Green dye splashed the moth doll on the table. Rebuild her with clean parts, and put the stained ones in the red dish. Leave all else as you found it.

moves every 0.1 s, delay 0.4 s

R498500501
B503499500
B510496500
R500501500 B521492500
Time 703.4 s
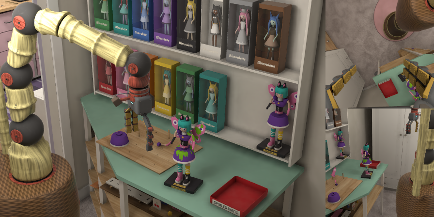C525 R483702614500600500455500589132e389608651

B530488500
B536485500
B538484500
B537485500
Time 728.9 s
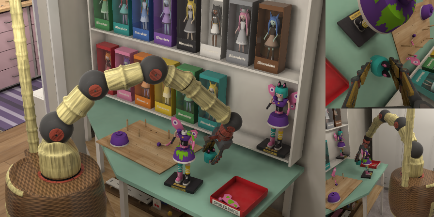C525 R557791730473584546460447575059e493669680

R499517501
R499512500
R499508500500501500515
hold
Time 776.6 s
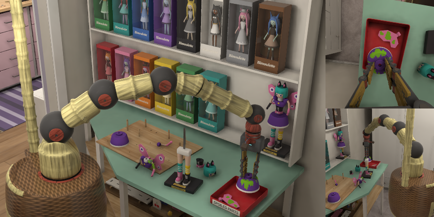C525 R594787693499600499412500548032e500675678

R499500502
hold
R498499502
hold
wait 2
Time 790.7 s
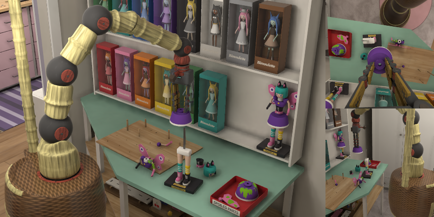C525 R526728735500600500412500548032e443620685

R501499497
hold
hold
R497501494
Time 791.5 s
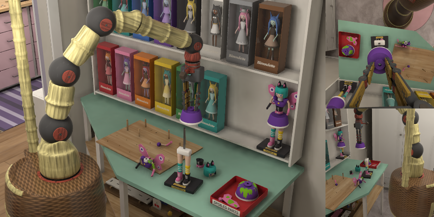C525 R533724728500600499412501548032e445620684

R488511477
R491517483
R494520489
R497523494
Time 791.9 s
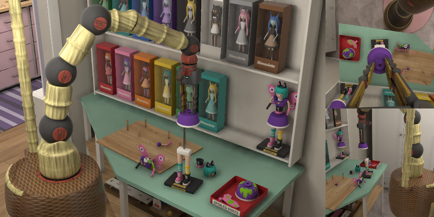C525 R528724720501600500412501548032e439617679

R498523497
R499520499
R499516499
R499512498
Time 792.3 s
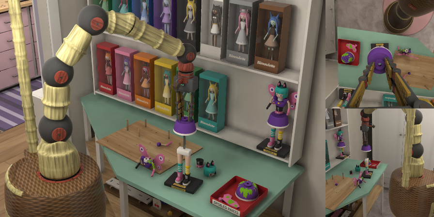C525 R526732715500600499412500548032e439617678

R499509498
R499507498
R499506499
hold
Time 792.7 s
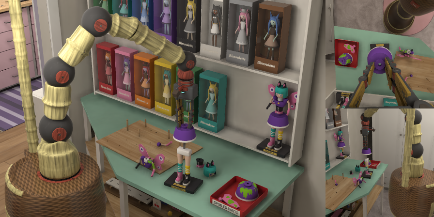C525 R526739715500600499412501548032e442619679

hold
R500500499
hold
R500501499
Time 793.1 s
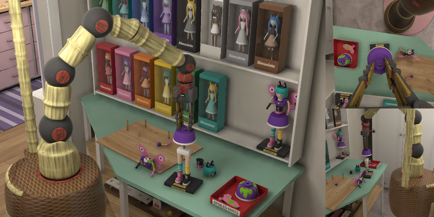C525 R526741715500600499412501548032e443620679

R499505499
R499510499
R499518498
R499523498
R499526498
R500525499
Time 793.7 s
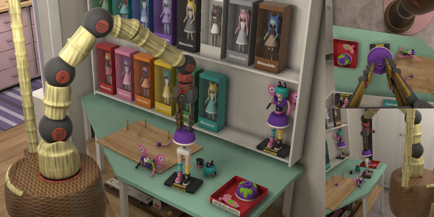C525 R526742715500600499412501548032e444620680

R499525499
R499525499
R499523499
R500519499
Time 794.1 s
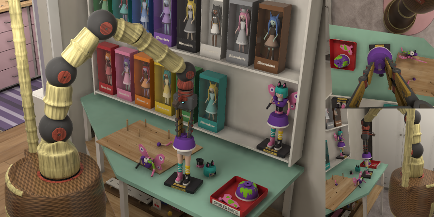C525 R526751715500600499412500548032e448623682

R499513498
R499509498
R499505499
hold
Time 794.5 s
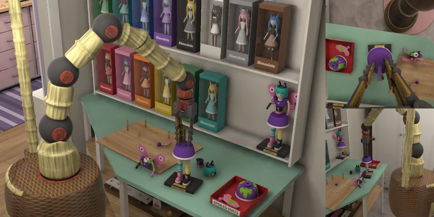C525 R526761715500600499412500548032e452627683

hold
R500501499
hold
hold
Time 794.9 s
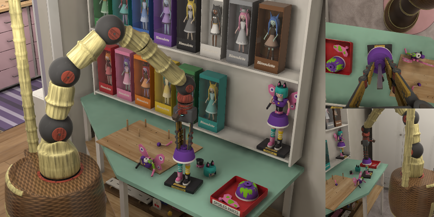C525 R526764715500600499412501548032e453628684

hold
R499501499500500500513
hold
hold
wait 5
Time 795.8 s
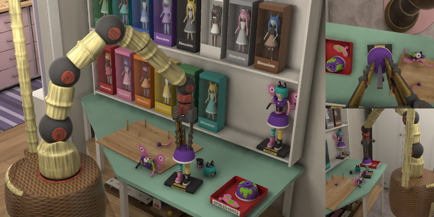C525 R526764715500600499412501548035e453628684

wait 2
R500495499
R500490499
R500486500
R501487502500500500508
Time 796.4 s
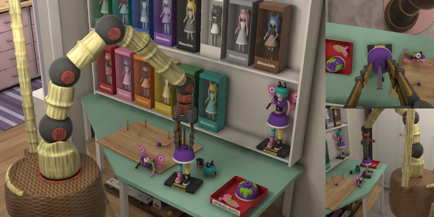C525 R526764715500600499412501548045e453628684

R505494509
R509504516
R514515525
R518521533
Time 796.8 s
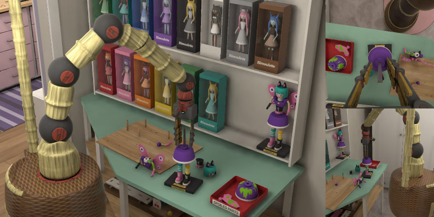C525 R526758716500600499412501548045e451626683

R520526537
R520529537
R520532536
R519533535
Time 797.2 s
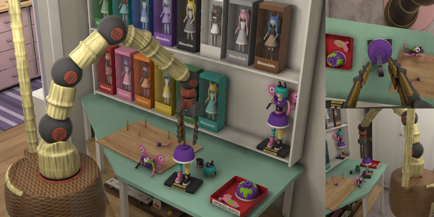C525 R533765728500600499412500548053e457631689

R518535533502500499500
R517535530
R514535524
R511533519
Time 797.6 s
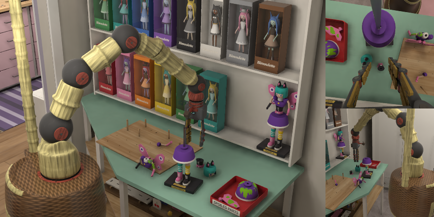C525 R541777743499600498412500548053e468644700

R506533511
R503531505
R500525501
R500516499
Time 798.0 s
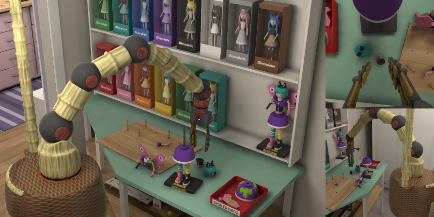C525 R547791753500600499412500548053e476657708

R499507499
R500502499
hold
hold
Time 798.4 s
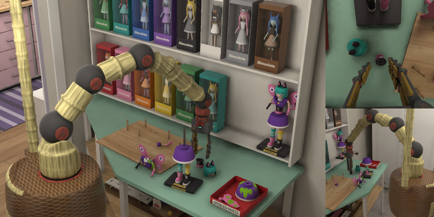C525 R547800754500600500412500548053e479664710

R498506499
R497513499
R496522499
R498524499
R499521499
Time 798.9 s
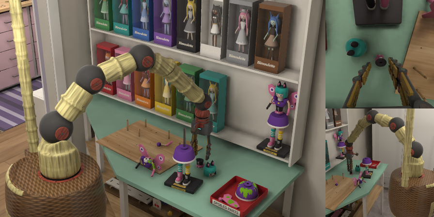C525 R547801754500600500412500548053e479665711

R500514499
hold
R499503498
hold
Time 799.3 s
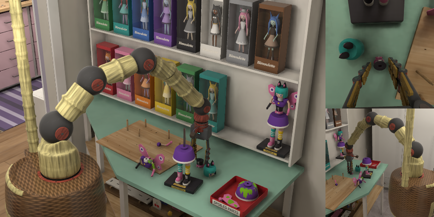C525 R547810754500600500412500548053e481670712

R499501499500500500479
hold
hold
hold
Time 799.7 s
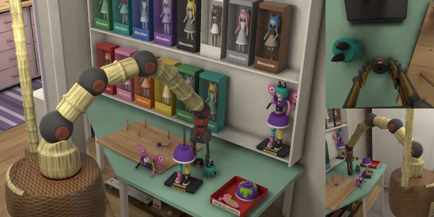C525 R547811754500600500412500548053e481671712

hold
hold
hold
hold
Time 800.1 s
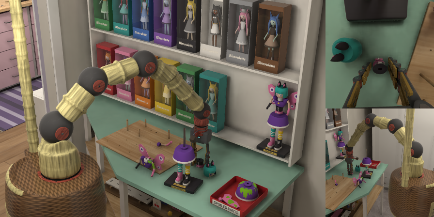C525 R547812754500600500412500548046e481671713

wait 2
R500493499
R499484498
R497470493
R492460486
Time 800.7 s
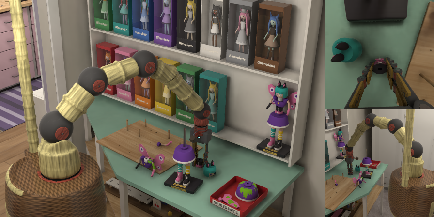C525 R546811754500600500412500548036e481671713

R490451480
R488449477
R488448475
R488448475
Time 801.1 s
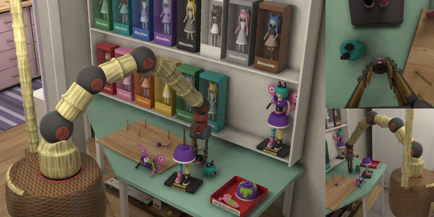C525 R545801752501600500412501548036e478663709

R488448475
R487448475499499501500
R487448475
R487448475
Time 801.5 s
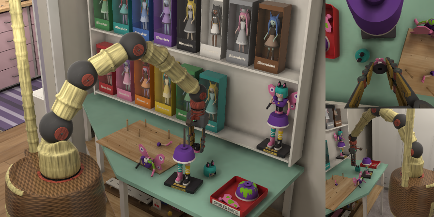C525 R540777741501600500412501548036e469646701

R487448475
R488449475
R489454477
R491462481500500501500
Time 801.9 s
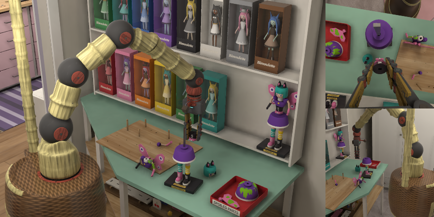C525 R535759733501600500412501547036e458632691

R493474487
R496484491
R498493495
hold
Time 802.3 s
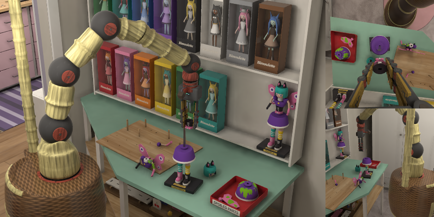C525 R531740724501600500412500547036e447622683

hold
hold
R497500494
R494500489
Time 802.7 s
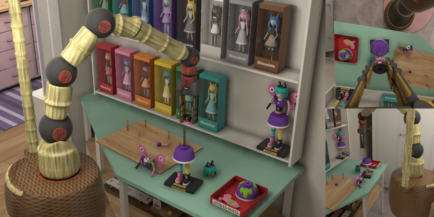C525 R530735722500600500412500547036e445621682

R491501484
R489502482
R492505486
R496507492
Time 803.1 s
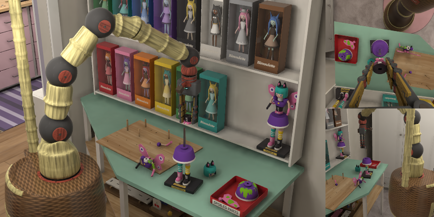C525 R529735720500600500412500547036e443620681

R499509497
R499509499
R499508499
R498507499
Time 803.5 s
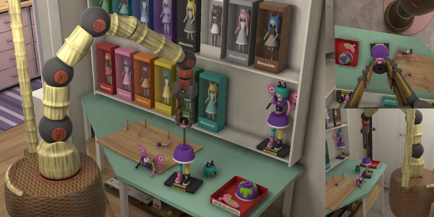C525 R526737715500600500412500547036e441619678

hold
hold
R500503499
hold
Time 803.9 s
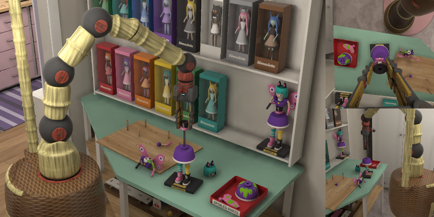C525 R526739715500600500412500547036e442619679

hold
R499504498
R499510498
R499515498
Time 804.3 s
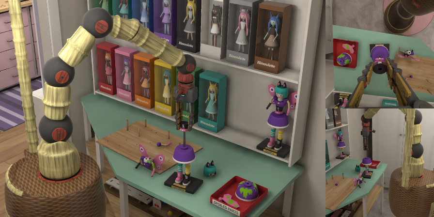C525 R526741715500600500412500547036e442620679

R499517499
R499517499
R499518499
R499518499
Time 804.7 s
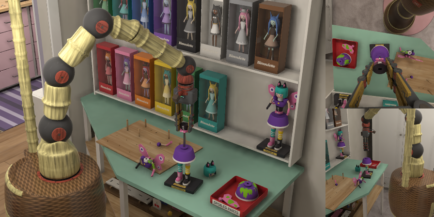C525 R526744715500600500412500547036e444621680

R499518498
R499517499
R499517499
R499517498
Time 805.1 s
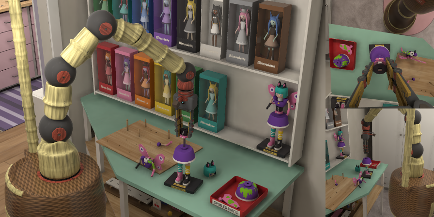C525 R526751715500600500412500547036e447623681

R499516498
R499513498
R499509498
R499505498
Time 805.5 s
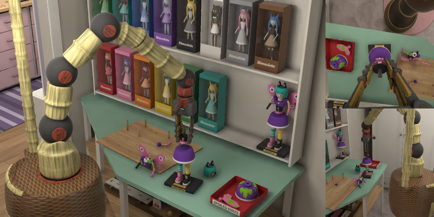C525 R526758715500600500412500547036e449625682

hold
hold
R499501498500500500516
hold
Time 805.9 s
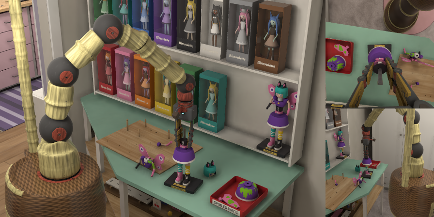C525 R526762715500600500412500547036e451627683

hold
hold
R500501499
hold
hold
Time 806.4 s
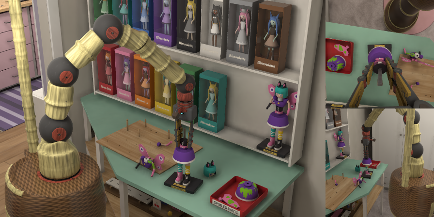C525 R525762715500600500412500547039e451627683

hold
hold
hold
R499494499
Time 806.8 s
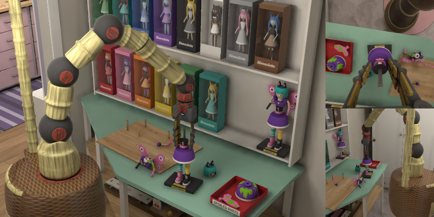C525 R526762715500600500412500547052e451627683

R499487499
R499480499
R498479499500500500509
R497482499500503500500
R493488499500506500500
R487495499500510500500
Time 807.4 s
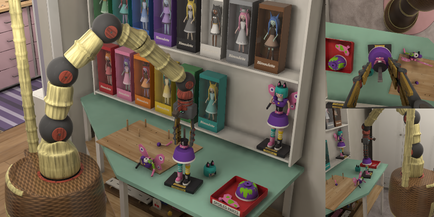C525 R525757715500600500412500547052e449625682

R483499499500513500500
R479502499500516500500
R478504501500518500500
R478504502500519500500
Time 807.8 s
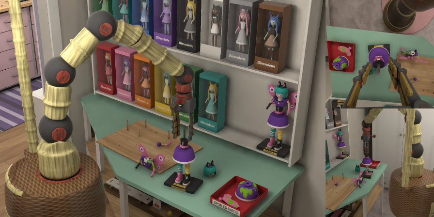C525 R522752715501600500417500556054e445622680

R480505503500519501500
R482505504500519501500
R482507505500519501500
R482508507500519500500
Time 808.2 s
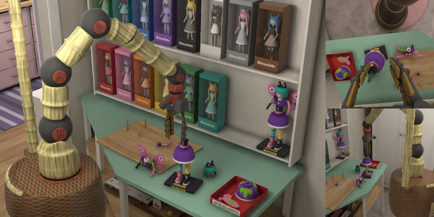C525 R513753716501600500434501575061e439620680

R482508507500519500500
R483509508500519500500
R485509509501519500500
R486511511501518500500
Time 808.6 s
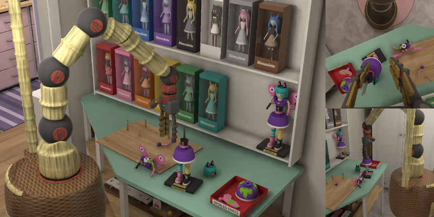C525 R506755719500600499457501590061e436619681

R486512511500518500500
R486512512500519500500
R487512513500519500500
R488513514501519500500
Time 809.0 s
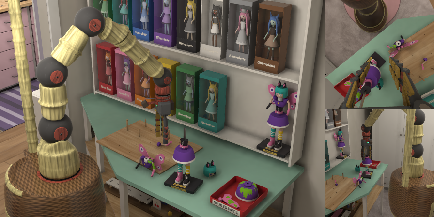C525 R501759723501600500479500598061e435620682

R488514514501519500500
R488514514501519500500
R489513515500518500500
R489513515500518500500
